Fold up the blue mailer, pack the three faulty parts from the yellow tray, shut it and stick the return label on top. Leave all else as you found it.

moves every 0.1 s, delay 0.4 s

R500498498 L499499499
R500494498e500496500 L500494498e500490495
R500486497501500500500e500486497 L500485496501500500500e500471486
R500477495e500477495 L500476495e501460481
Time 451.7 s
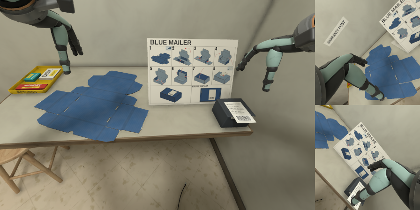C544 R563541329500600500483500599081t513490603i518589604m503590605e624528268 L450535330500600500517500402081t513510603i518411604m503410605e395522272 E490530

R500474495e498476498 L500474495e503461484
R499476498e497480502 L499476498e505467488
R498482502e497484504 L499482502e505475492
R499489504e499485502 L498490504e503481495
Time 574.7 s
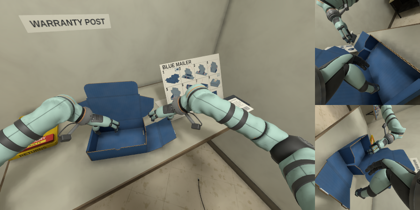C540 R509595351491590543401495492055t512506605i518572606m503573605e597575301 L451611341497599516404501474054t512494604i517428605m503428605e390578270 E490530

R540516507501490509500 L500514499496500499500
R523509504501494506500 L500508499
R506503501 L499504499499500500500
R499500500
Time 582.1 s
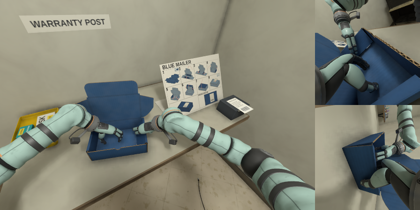C540 R488618352490582557401500483026t513534604i518574605m503570605e579592301 L451624341500600500404500473050t513490604i518428605m504428605e395582273 E490530

hold
Rt505532479m501491498
Ri499483496
Ri499486497
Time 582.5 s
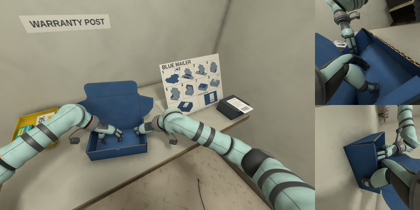C540 R488618352490582557401500483015t513538603i518566605m503564604e579592301 L451624341500600500404500473050t513491604i518429605m504428605e395582272 E490530

Rt504529482i499485496m500490498
hold
Rt503528483i500484495
Rt504529482i500483495m500489497
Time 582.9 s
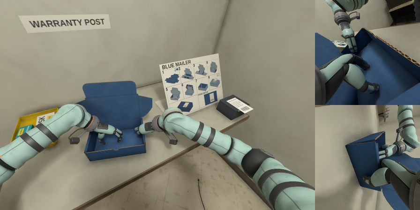C540 R488619352490582556401500483004t514544601i517560604m504560603e579592301 L451624341501600500404501473051t512493604i518430605m504429605e395582272 E490530

hold
R498499499t503527483i500485496
R499502499t502523486i500488497m500491498
R499506499t502520488i500490497m500492498
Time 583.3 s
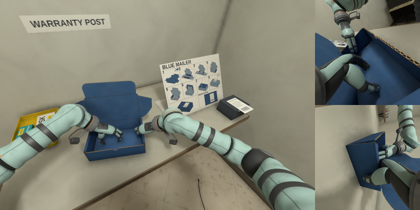C540 R488618352490582557401500483004t513545602i518560605m504561604e579592301 L451624341501600500404501473052t513494604i518429605m504429605e395582272 E490530

R500509500t502518490i500491498m500493498
R500511500t502516491i500492498
R500513500t504516491m501494498
R501514501t505515492i500492499m501494499
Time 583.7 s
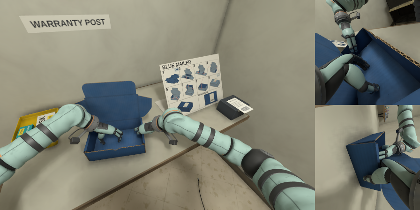C539 R488619353489582557401499483004t512545602i518561605m503561605e579593301 L451624341500600500404501473052t512494604i517429605m503429605e395582273 E490530

R501514501i500493499m501495499
R501514502t506514493
R501514502
R501513502501499498500
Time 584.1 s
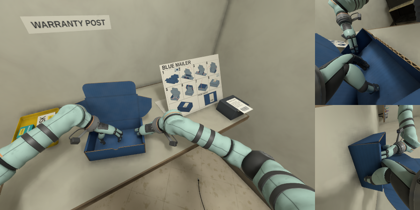C539 R488620353489582557401498483004t509545602i518561605m503562604e579594301 L451624342500600500404501473052t512494604i517429605m503428605e395582274 E490530

Ri500493499
hold
Rt504510495i500495499m500496499
R501514502t502503499i500498500m500499500
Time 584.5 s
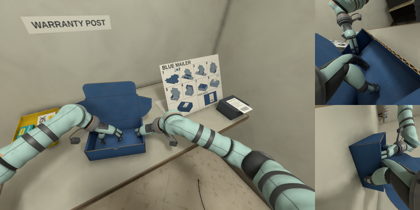C539 R489621353489582556401498483005t509545602i517562605m503562605e579594301 L451624342500600500404501473052t512493604i517429605m503428605e396582274 E490530

R501516502t500499500i500501500m500501500
R501517502i500502500m500502500
R501517502t501499500i500503500m500503500
R500517502t501499499i500503500m500503500
R500516502t502493500i500506500m500506500
R500512502t504477500i500511500m500510500
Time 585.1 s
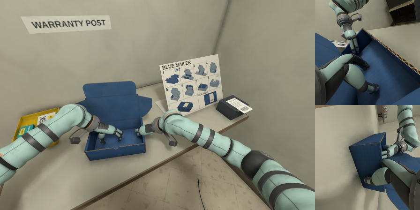C539 R488621353489583554401498483008t508542603i517562605m503563605e579594302 L451624342500600500404501473052t512493604i517429605m503428605e396582274 E490530

R499508503t505470500i500508500m500508500
R499504502t503478501i500504500m500504500
R500500502t501490501i500499500m500499500
R500500502i500497500m500497500
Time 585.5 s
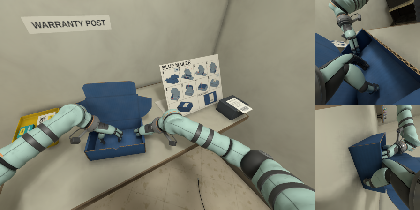C539 R488622353488584553402497483022t510535603i518569605m503569605e578594302 L451624342501600500404501473052t512494604i517429605m503428605e395582274 E490530

Rt500500501i500496501m500496501
Ri500495500m500495500
Ri500495500m500495500
Ri500496500m500495500
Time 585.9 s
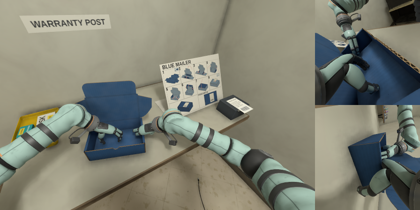C539 R488621352489583555402499482045t512514604i517571605m503571605e579593301 L451624341501600500404501473052t513494604i518429605m504428605e395582273 E490530

R500501500t500495500i500502500m500502500 L500501499501500501500
R500499500 L500490499504500501500t500501500i500498500m500498500
R500496500 L501478499507500502500t500503500i500496500m500496500
R500489499i500502500 L501470498508500502500t500505500i500495500m500495500
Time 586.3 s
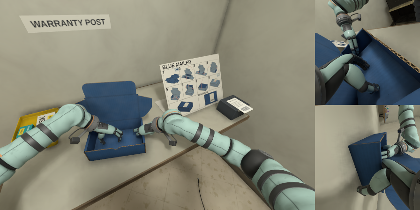C539 R488621352489582556402499482040t512514605i517566605m503566605e579593301 L451624341500600500404500473052t512494604i518429605m504428605e395582273 E490530

R500481498 L501469497509500501500
R500473498 L501470497509500501500
R500467498e498486509 L501471498508499502500
R500461499e498483511 L501470499508499501500
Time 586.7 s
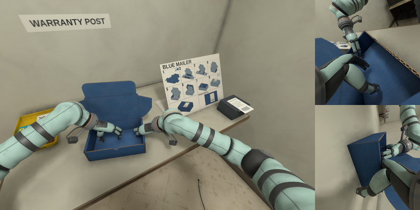C540 R488617352490582557402500482048t512509605i518569605m503570605e579592301 L451614341498599510404501473059t512496604i518425605m504424605e392579271 E490530

R500463499e498481511 L501473499507500501500
R500478499e498488506 L501485499504500501500
hold
hold
